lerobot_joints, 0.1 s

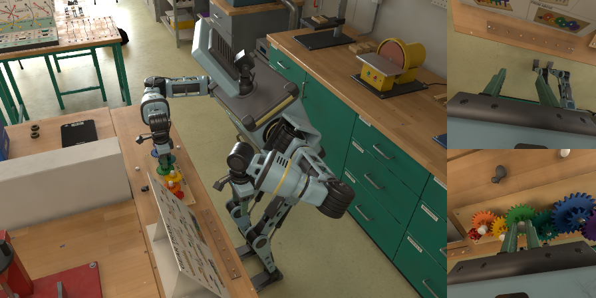R joints 120 21 -86 101 -87 94 -94, 468 -46 98, 0 1 -100, -11 -99 -1, 17. L joints 148 84 -96 128 -71 108 -138, 343 387 195, 0 0 -100, -9 -100 0, 60. Torso joints 398. Base. Camera 777 1168 1131, -34 -71 -62, -90 44 -1
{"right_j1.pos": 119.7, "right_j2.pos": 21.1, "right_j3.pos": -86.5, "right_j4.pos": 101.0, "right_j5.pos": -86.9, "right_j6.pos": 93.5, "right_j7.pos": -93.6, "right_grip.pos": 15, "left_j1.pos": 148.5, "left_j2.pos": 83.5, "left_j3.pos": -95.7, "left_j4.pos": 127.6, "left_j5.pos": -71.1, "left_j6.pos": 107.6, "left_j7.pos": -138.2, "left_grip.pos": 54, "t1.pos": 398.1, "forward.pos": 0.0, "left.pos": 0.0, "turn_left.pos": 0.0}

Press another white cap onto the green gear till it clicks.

{"right_j1.pos": 119.2, "right_j2.pos": 21.1, "right_j3.pos": -86.9, "right_j4.pos": 100.9, "right_j5.pos": -87.5, "right_j6.pos": 93.1, "right_j7.pos": -93.7, "right_grip.pos": 7, "left_j1.pos": 148.4, "left_j2.pos": 83.4, "left_j3.pos": -95.7, "left_j4.pos": 127.4, "left_j5.pos": -71.1, "left_j6.pos": 107.6, "left_j7.pos": -138.3, "left_grip.pos": 54, "t1.pos": 398.0, "forward.pos": 0.0, "left.pos": 0.0, "turn_left.pos": 0.0}
